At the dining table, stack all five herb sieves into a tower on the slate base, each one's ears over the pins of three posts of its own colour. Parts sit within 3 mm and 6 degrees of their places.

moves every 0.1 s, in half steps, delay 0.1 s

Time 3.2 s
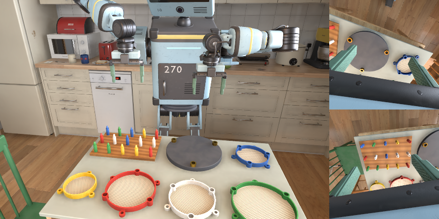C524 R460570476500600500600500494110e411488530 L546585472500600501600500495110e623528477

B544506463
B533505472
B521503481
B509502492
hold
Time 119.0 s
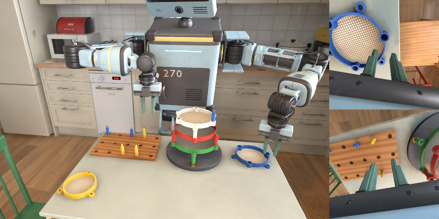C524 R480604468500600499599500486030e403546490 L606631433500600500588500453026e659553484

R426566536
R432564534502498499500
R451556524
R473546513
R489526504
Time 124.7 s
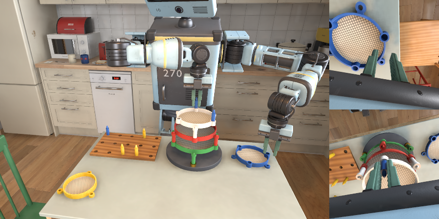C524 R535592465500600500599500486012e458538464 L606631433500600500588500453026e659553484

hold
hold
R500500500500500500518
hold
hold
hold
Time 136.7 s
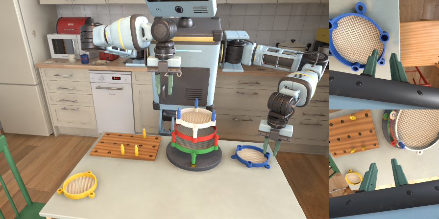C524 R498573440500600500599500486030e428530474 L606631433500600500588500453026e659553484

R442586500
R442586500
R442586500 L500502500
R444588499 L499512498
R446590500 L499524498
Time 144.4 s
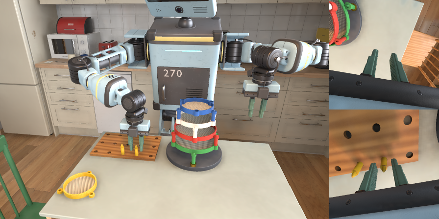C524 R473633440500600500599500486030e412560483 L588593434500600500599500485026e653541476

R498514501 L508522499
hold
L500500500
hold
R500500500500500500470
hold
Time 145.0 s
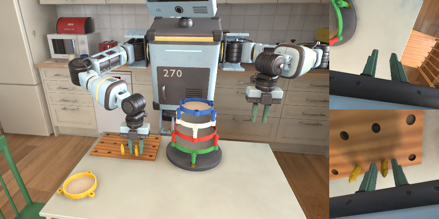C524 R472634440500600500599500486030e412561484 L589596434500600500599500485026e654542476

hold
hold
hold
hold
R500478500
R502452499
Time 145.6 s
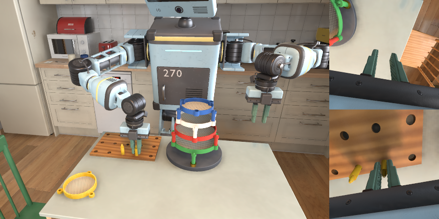C524 R472633440500600500599500486013e412560484 L589596434500600500599500485026e653543476

R502422499
R503406501
R506396500
R511396500e502446495
R516398502e508444493 L500500500
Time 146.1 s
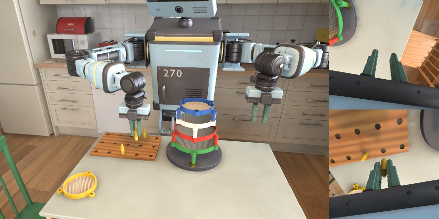C524 R474608440500600500599500487013e410548483 L589596434500600500599500485026e653543476

R521398504
R530400505
R542406507
R562420510
R579436514
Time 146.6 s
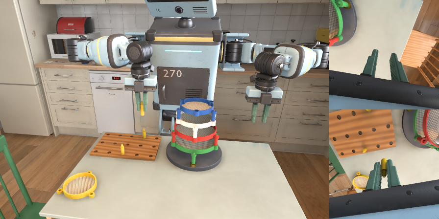C524 R484582442500600500599500487013e417535479 L589596434500600500599500485026e653543476

R591458517e567466469
R600472518e575470468
R602480517
R603482519
R603476519
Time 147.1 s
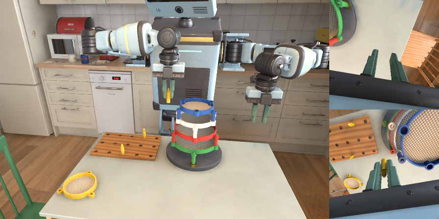C524 R511573446499600501599501487013e438528470 L589596434500600500599500485026e653543476

R603478519499502498500
R603480519
R600482518
R600490518
R593502517e586490504
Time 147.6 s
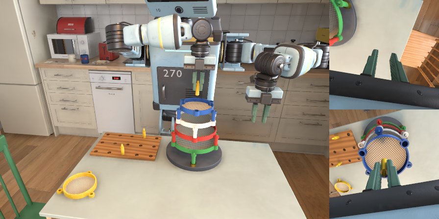C524 R538568451500600501599500486013e464524467 L589596434500600500599500485026e653543476

R564518513
R531530507
R509524501
R502508499
hold
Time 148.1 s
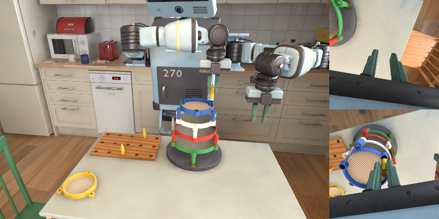C524 R548573453500600500599500486013e472525467 L589596434500600500599500485026e653542476

hold
R498508501
R498514501
R498516501
R501514502
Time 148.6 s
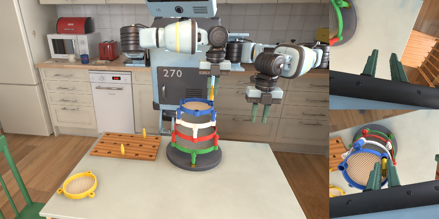C524 R548575453500600500599500486013e472526467 L589596434500600500599500485026e653542476

R501516502
R500516500
R500516500
R500512500
R500508500
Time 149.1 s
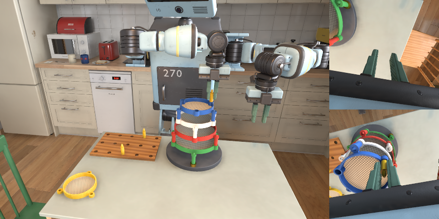C524 R548579453500600500599500486013e472528466 L589596434500600500599500485026e653542476

hold
hold
hold
R500500500500500500517
hold
hold
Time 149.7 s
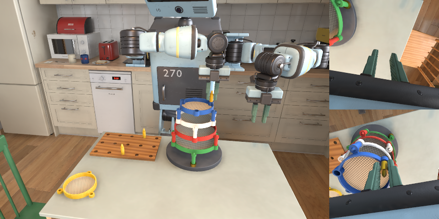C524 R548580453500600500599500486029e472529466 L589596434500600500599500485026e653542476

hold
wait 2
R500476500
R500448500
R497420499
R494404502
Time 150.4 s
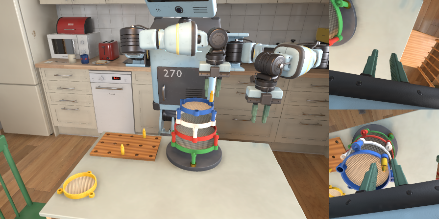C524 R548572453500600500599500486030e472524467 L589596434500600500599500485026e653542476

R488394503
R480398504
R464426508498500501500e470442523
R449462514e451454517
R436510519e431488504
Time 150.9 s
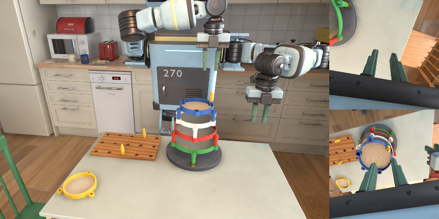C524 R541548455500600499599500486030e466510473 L589596434500600500599500485026e653542476

R430552519
R428576520
R428578520
R429578522
R429578522
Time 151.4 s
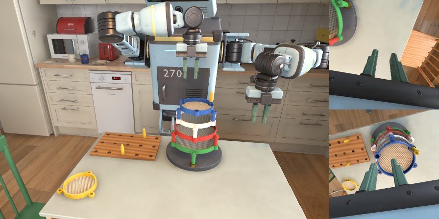C524 R523564461500600499599500486030e444519471 L589596434500600500599500485026e654542476

R429580522
R429578522502500499500
R428578520
R428578520
R429578522
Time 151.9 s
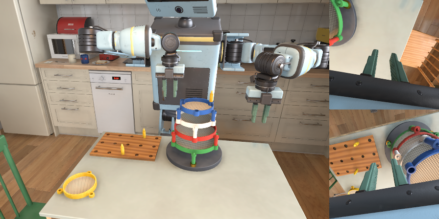C524 R503586467500600499599499486030e424532476 L589596434500600500599500485026e654542476

R429578522
R430578519
R430580519500498500500
R436584519
R445584518
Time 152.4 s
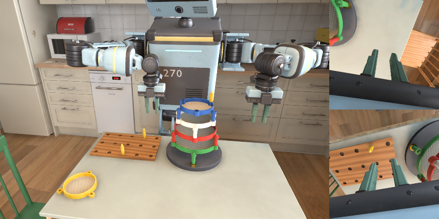C524 R484608472501600499599499487030e407546487 L589596434500600500599500485026e654542476

R462572513
R481556506
R494530500
R500510500
hold
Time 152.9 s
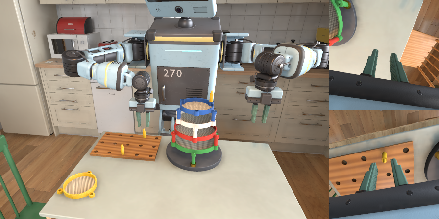C524 R477622475500600499599500487030e403553491 L589596434500600500599500485026e654542476

R500500500
R500502500
R499514498
R499530498501502502500
R500542500e506516493
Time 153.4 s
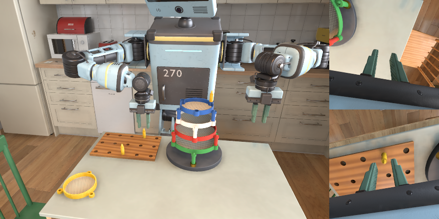C524 R477626474500600500599500486030e403555491 L589596434500600500599500485026e653542476

R500546500500500500500
R500540500
R500528500
R501514502
hold
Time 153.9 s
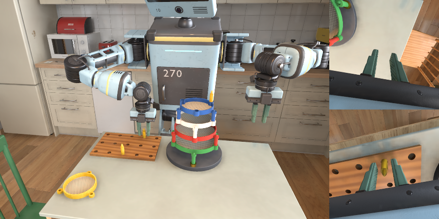C524 R477635474500600500599500486030e405559490 L589596434500600500599500485026e653543476

R500500500
hold
R500500500500500500470
hold
hold
hold
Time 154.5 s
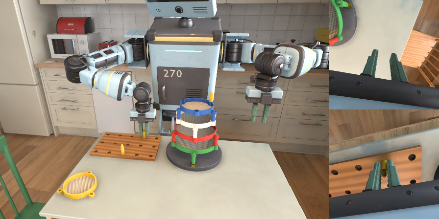C524 R477635475500600500599500486013e405559490 L589596434500600500599500485026e653543476

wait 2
R500476500
R500450500
R501422497
R503404497
R504394494e499438498
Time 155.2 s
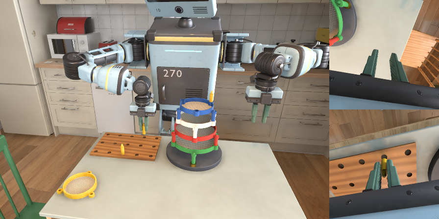C524 R477622474500600499599500486013e403551490 L589596434500600500599500485026e653543476

R508394493e503436497
R513396488e510440494
R519398484e518442491
R528402478e527444483
R538406470e538446476
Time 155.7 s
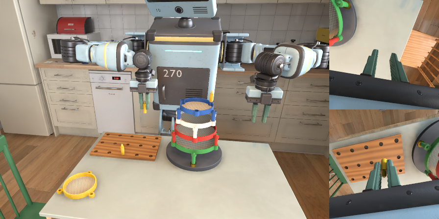C524 R481593471500600500599500486013e407534488 L589596434500600500599500485026e653542476

R552424458
R566440445
R575464440
R579476434
R581482433e590482460
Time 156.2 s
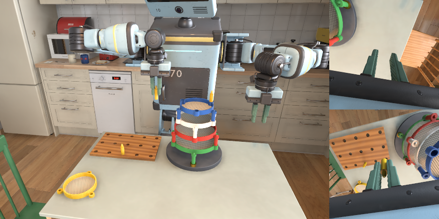C524 R497576458500600501599500487013e425527476 L589596434500600500599500485026e653543476

R584482434
R584482434
R583484432
R581486433
R576492437
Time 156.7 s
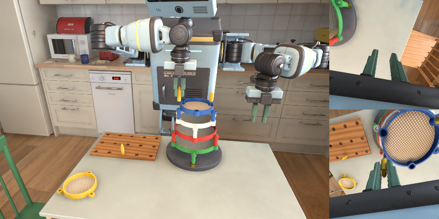C524 R520571440500600501599500487013e451524468 L589596434500600500599500485026e653542476

R557506454
R532518472
R511516485
hold
hold
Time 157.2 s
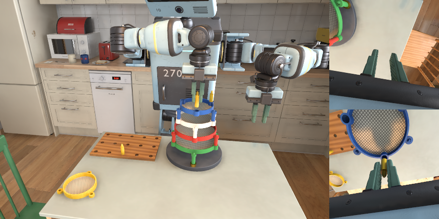C524 R530573431500600500599500487013e462526466 L589596434500600500599500485026e653542476

hold
R503508501
R503514503
R501518504
R499516503
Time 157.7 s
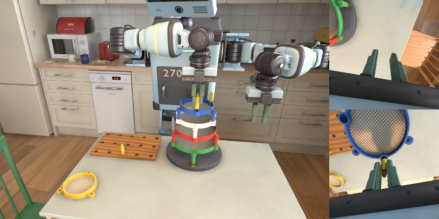C524 R531575431500600500599500487013e462527466 L589596434500600500599500485026e653542476

R498516501
R499516498
R500516500
R500514500
R500508500
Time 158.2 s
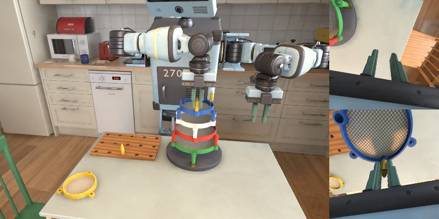C524 R531579431500600500599500486013e462530466 L589596434500600500599500485026e653542476

hold
hold
R500500500500500500517
hold
hold
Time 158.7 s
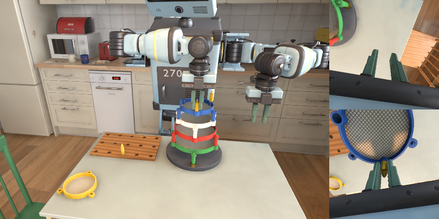C524 R531580431500600500599500486028e462530466 L589596434500600500599500485026e653542476

hold
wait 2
R500476500
R500448500
R498420501
R496404500
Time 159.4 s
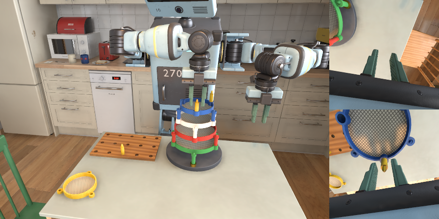C524 R530572431500600500599500487030e462525467 L589596434500600500599500485026e653542476

R487394501
R479400502
R463426504
R449462507501502502500e460474512
R435512509
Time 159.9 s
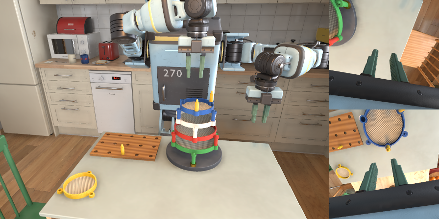C524 R524548432501600500599500487030e459514471 L589596434500600500599500485026e653543476

R428552509500500500500
R424574509
R425578511
R426580510
R426578510
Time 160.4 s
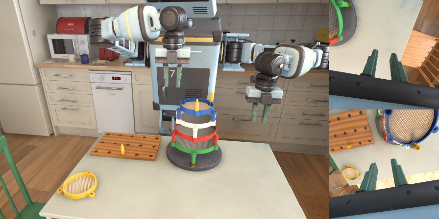C524 R504564435500600500599500486030e436524472 L589596434500600500599500485026e654543476

R427578512
R427578512
R426580510e436538528
R426578510
R426578510
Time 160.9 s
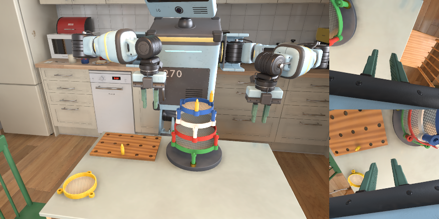C524 R484586438500600500599500486030e417535479 L589596434500600500599500485026e654542476

R426582510
R426578510
R429578511
R433584510
R441586509
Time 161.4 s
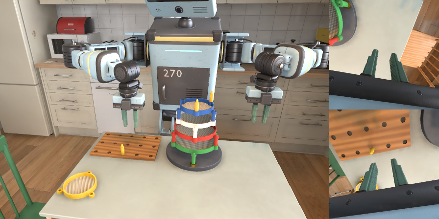C524 R465608441500600500599500486030e404547490 L589596434500600500599500485026e654542476

R462574507e483526517
R482556503
R494530500
hold
hold
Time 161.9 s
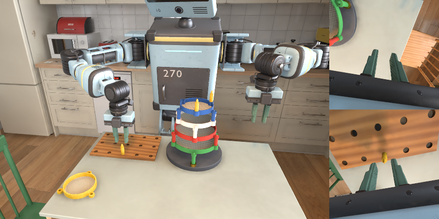C524 R457623442500600500599500486030e401552493 L589596434500600500599500485026e654543476

hold
R501514497500498500500
R501530497
R500542500
R500544500
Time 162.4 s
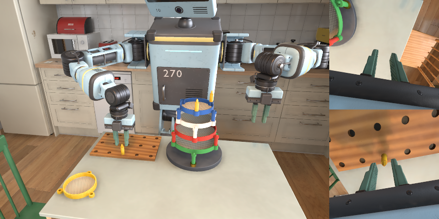C524 R457628442500600500599500486030e402555492 L589596434500600500599500485026e654543476

R500538500
R501528502
R500514500
hold
hold
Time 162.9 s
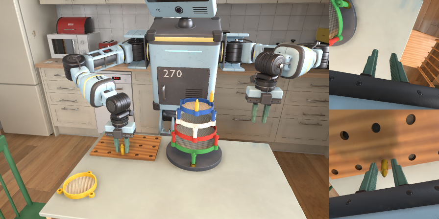C524 R457634442500600500599500486030e403558492 L589596434500600500599500485026e654543476

hold
R501500502500500500470
hold
R500500500
hold
hold
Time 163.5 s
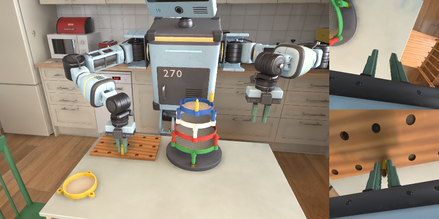C524 R457634442500600500599500486012e403558492 L589596434500600500599500485026e654543476

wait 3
R504476499
R509448501
R531424507
R553414513
R569416517e529458469
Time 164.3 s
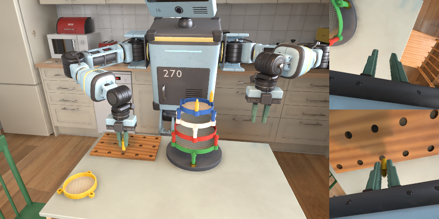C524 R462622443500600499599500487012e404552490 L589596434500600500599500485026e654543476

R577420519e536456466
R579422520
R579422520
R579426520
R580424517
